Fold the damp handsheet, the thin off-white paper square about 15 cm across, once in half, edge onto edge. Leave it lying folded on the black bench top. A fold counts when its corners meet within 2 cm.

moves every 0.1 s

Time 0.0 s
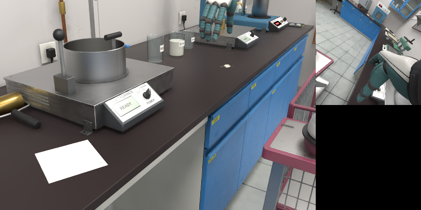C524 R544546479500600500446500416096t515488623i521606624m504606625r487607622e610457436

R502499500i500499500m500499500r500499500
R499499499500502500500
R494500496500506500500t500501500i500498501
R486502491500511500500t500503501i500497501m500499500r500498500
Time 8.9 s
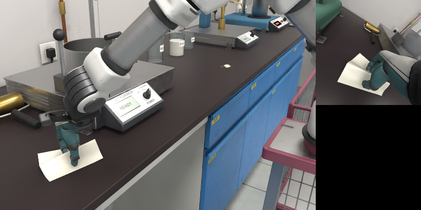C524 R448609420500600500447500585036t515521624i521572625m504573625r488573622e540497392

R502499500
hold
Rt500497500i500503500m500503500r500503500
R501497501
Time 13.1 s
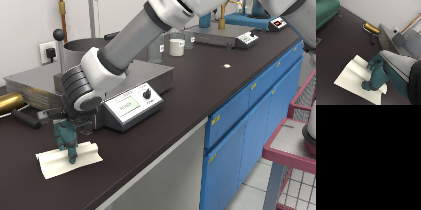C524 R446609424500600500447500585044t515519624i521578625m504579625r488575622e538498394

Rt500502500i500496500r500497500
Rt500505500i500495500m500497500r500498500
Rt500503500i500496500m500498500r500498500
Rt500505499i500495499m500497500r500497500
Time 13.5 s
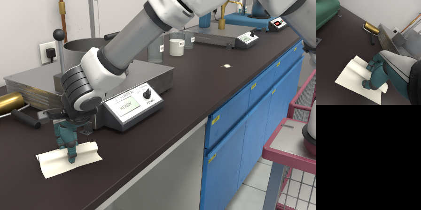C524 R446609424500600500447500585037t515523624i521574625m504575625r488572622e538498394

Rm500497500r500497500
R502499500t500505499i500495499m500497500r500497500
R502498500i500496500m500498500
R502497500t500503500i500497500m500498500r500498500
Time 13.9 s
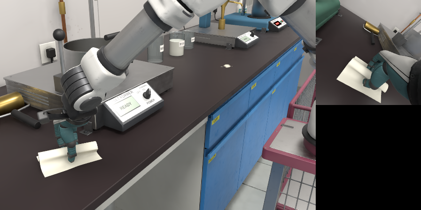C524 R446610424500600500447500585028t515527623i521569624m504572624r488568622e538498394

R501496501t500503500i500497500m500498500
Rm500498500r500498500
Rt500501500m500498500r500498500
Rt500499501r500498500
Rt500498501i500500501r500498500
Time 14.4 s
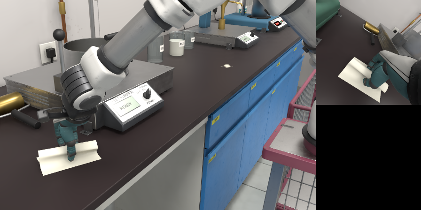C524 R446609424500600500447500585025t515528623i521567624m504569624r488566622e538498394

Rt500498501
Rr500498500
Rm500499501
Rr500498500
hold
R502497500
R502496500t500499500i500501500r500503500
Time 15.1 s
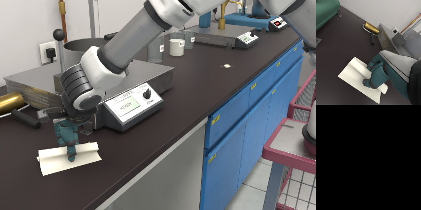C524 R446609424500600500447500585026t515527624i521567625m504568625r488563622e539498394

R501495500r500505500
R501495500r500505500
R501495500t500503500i500498500m500499500r500497500
R501496500t500507499i500496499m500498499
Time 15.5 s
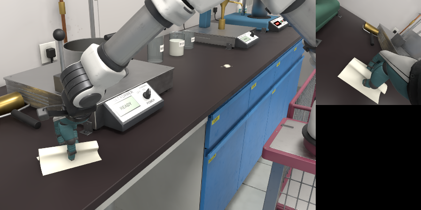C524 R446608424500600500447500585027t515526624i521568625m504568625r488567622e539497394

R501495500t500509498i500495499m500497499
R501495501i500495499m500497499r500498500
R501495501
R501496500t500502500r500499500
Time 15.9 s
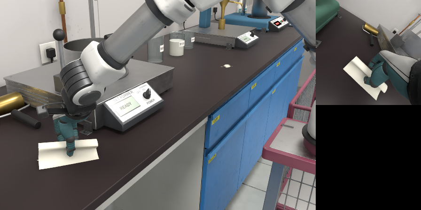C524 R446607424500600500447500585014t515535622i521562624m504565624r488562622e539497395

R501496500m500499500r500499500
R502496500t500502500i500499500m500499500r500498500
R502496500i500498500m500498500
Rt500502500
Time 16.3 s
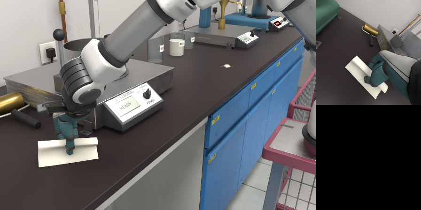C524 R446606424500600500447500585011t515536622i521561624m504563624r488560622e540496395

Rr500499500
Rt500502500i500498500m500499500r500498500
Rm500498500
R501495501499500500500
R500489502498500499500r500498500
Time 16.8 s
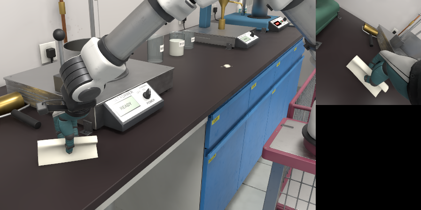C524 R446604424501600499447501585006t516538623i521559624m504561624r488558622e540496395

R501486501495500497500r500499500
R503486498490500494500t500497501i500502501m500501501r500502500
R503488499490500494500t500494502i500504501m500502501r500505500
R501493499495500497500t500493502r500506500
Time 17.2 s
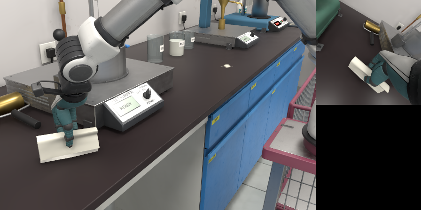C524 R446600423508599488447515584012t515534624i521561625m504562625r488561622e540491405

hold
hold
hold
hold
R503495499493500496500
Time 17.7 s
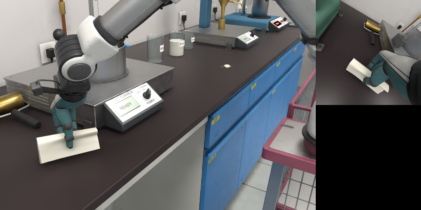C524 R446600423508599487448515584016t515531625i521562625m504562625r488564622e540491406

R504492497486500492500
R503492497483500490500
R504494495483500490500
R504496496483500490500
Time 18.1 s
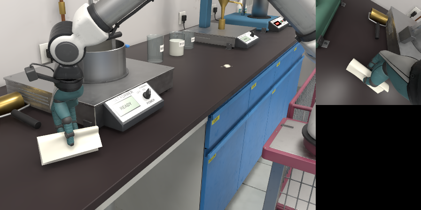C524 R448598420522591466452541578016t515531625i521562625m504562625r488564622e537491420

R504498497483500490500e488511534
R504501497483500490500
R503502497483500490500
R503506498484500490500
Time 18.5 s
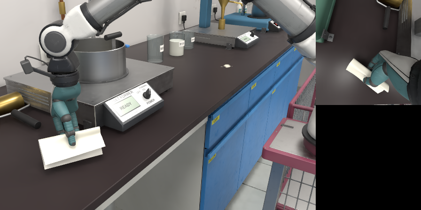C524 R450598418535576445460566564016t515531625i521563625m504562625r488564622e531497433

R502508500485500491500
R500509502487500493500
R499510504490500495500
R499509505
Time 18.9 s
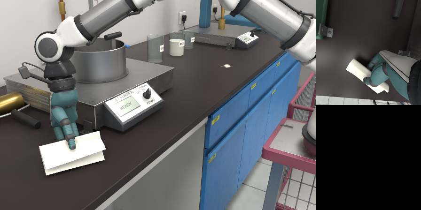C524 R450602418543559432468580550016t515531625i521563625m504562625r488564622e525506442

R498509507500500500500
R498506506506500504500
R498504505510500506500t500499500i500501500m500501500
R499501503513500508500
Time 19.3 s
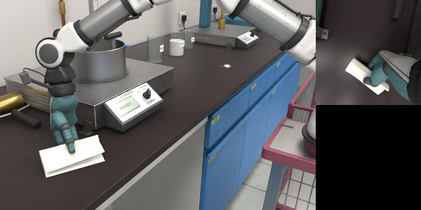C524 R448606420540565436465576555017t515531625i521563625m504563625r488564622e525506440

R499500504515501509500t500498500i500502500m500502500r500502500
R500499502515500509500
R500499501515500510500t500497500i500503500m500504500r500503500
R501499501516500510500m500503500
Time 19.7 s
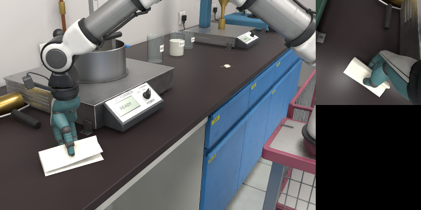C524 R447607422529583453456556570021t515529625i521565625m504565625r488566622e529499429

R501498502516500509500t500495500i500505500m500505500r500505500
R500498501516500509500t500495500m500504500
R501498501516500510500t500495500i500505500m500504500r500505500
R500499501516500510500t500493500i500507500m500506500r500506500e508499465
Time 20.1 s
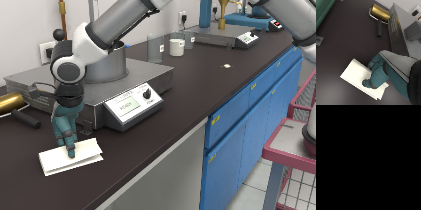C524 R446608424516595474449531581031t515523625i521570625m504570625r488571622e534495414

R500499503514500508500e506502468
R500499502508500505500e503503478
R501498500503500502500i500501500e501502492
hold
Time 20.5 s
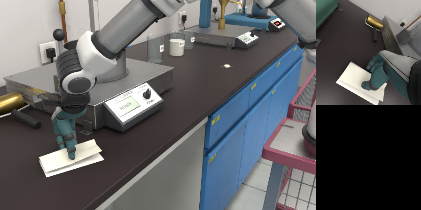C524 R445608425508599487448515584042t515518625i521576625m504575625r488575622e536496405

hold
hold
hold
R503494499505500504500t500501500i500498500m500499500r500499500
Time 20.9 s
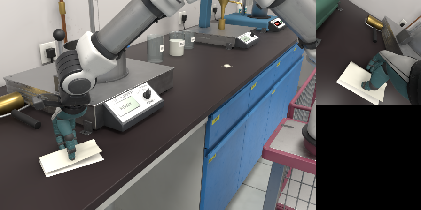C524 R445608425507599488448514584042t515518625i521576625m504575625r488575622e536496405

R504489498510500509500t500504500i500496500m500496500r500496500
R504487495512500510500t500506499i500498500m500499500r500494500
R504489496511500509500t500505500i500496500m500496500
R504493496508500507500i500498500m500499500r500495500
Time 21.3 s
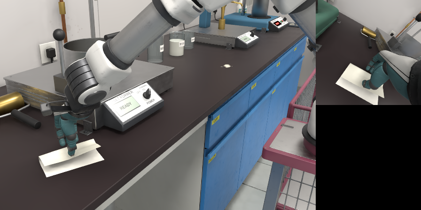C524 R446604424494600504447493584033t515523624i521572625m504572625r488570622e542496389

R504495496506500504500t500503500i500497500
R503496497504500502500t500504500i500495500m500495500r500497500
R503497497t500505500i500495500r500496500
R503498498t500504500i500495500m500495500
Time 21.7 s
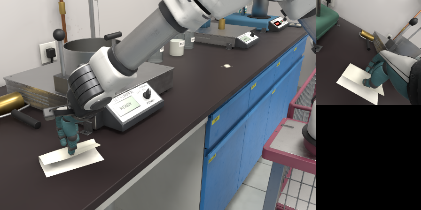C524 R447603423491599508447488584024t515528624i521566625m504567625r488565622e545498383

R503499497t500504500i500495500m500495500r500497500
R502501499498500499500t500503499i500498499m500499499r500496500
R502502500496500498500t500504499i500498499m500499499r500496500
R501503501495500498500t500501500i500499500r500495500
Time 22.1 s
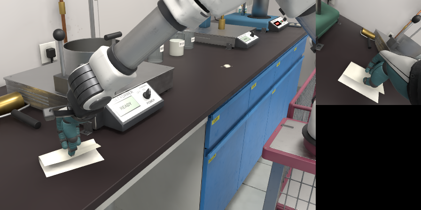C524 R448604422493600505447492584017t515532624i521563625m504565624r488561622e544497385

R501504500495500497500t500502499i500498500m500498500
R502505498
R503505497499500499500
R504505497499500500500
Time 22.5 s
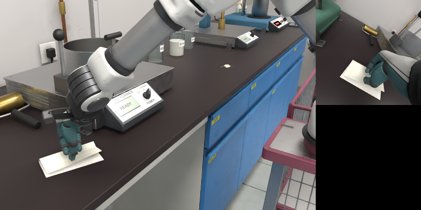C524 R448607421496600501447497585013t516533623i521561625m504563624r488558622e543497388

R503504498
R502504498
R502504500
R501502500
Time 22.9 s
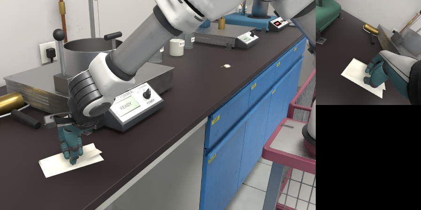C524 R448610420495600500447497585013t516533623i521561625m504563624r488558622e542498387

R501500500
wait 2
R501496500
R501491500
R501487501t500499501r500502500
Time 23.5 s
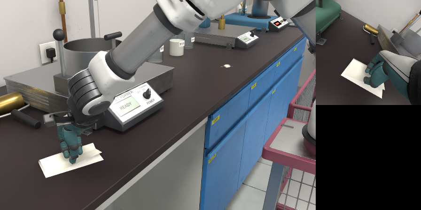C524 R448608420495600500447497585013t515533623i521561625m504563624r488558622e542498387

R501485502t500496502i500504501m500503501r500506500
R501486502t500494502i500505501m500504501r500508500
R501488502t500492501i500508501m500506501r500510500
R502490503
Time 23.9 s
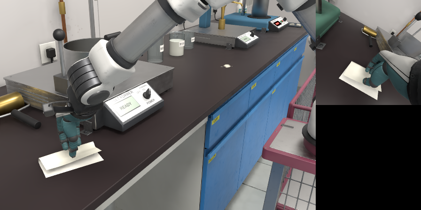C524 R448603421495600500447497585023t515528625i521566626m504567625r488566622e544495389

R504492502i500504500m500503500
R505495502499500501500t500496500i500504500m500504500r500504500
R505496501499500502500t500496500m500504500r500504500
R505497501t500495500i500505500m500505500r500505500
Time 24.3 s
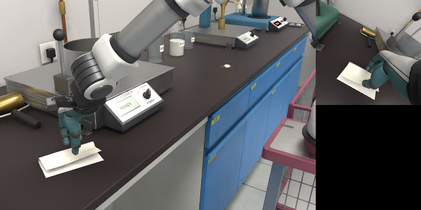C524 R450601422494600499447497585034t515523625i521572626m504572626r488572622e546493389

R506498500500500501500t500496500m500504500
R505499501501500502500t500495500i500505500m500505500r500505500
R505500501501500502500t500496500
R504500502t500494500i500505500m500505500r500505500
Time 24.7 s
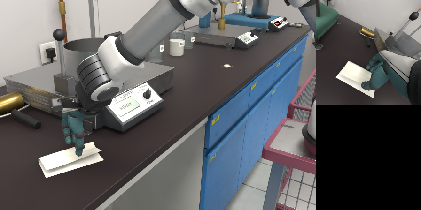C524 R451602422492600500447495585045t515517625i521577626m504577626r488577622e547493387

R502500503501500501500
R501501503t500495500i500505500m500505500r500505500
R501501503501500501500t500496500i500504500m500504500r500504500
R501501504501500501500t500495500i500505500m500505500r500505500
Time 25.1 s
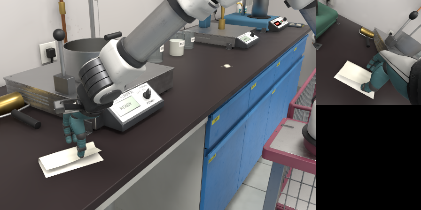C524 R451603423491600502447494585055t515512625i521582626m504582626r488583622e547494386

R500501503502500501500
hold
hold
hold
